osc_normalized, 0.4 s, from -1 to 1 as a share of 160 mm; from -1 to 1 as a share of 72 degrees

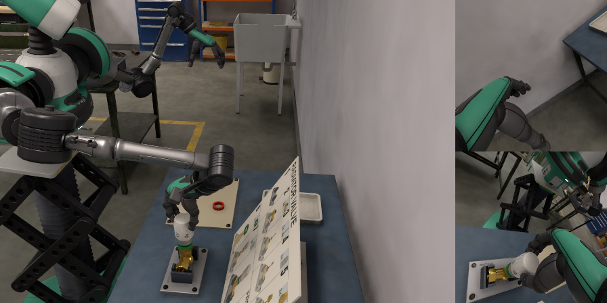R 483 -324 153, -3 6 -100, -81 58 6, 36, tips 14 20 124, 24 71 125, 6 71 125, -10 43 56, -22 42 51. L 420 423 299, 0 0 -100, -100 0 0, 96, tips 15 12 123, 21 -106 124, 4 -106 125, -13 -107 122, -28 -104 102. Base. Camera 666 -1027 726, -10 87 -48, 99 11 0

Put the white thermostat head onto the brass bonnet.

[0.000, 0.002, -0.002, -0.001, 0.000, -0.600, 0.56, 0.000, 0.000, 0.000, 0.000, 0.000, 0.000, 0.000, 0.000, 0.000, 0.000, 0.000, 0.000, 0.000, 0.000, 0.000, 0.000, 0.000, 0.000, 0.000, 0.000, 0.000, -1.00, 0.000, 0.000, 0.000, 0.000, 0.000, 0.000, 0.000, 0.000, 0.000, 0.000, 0.000, 0.000, 0.000, 0.000, 0.000, 0.000, 0.000, 0.000]
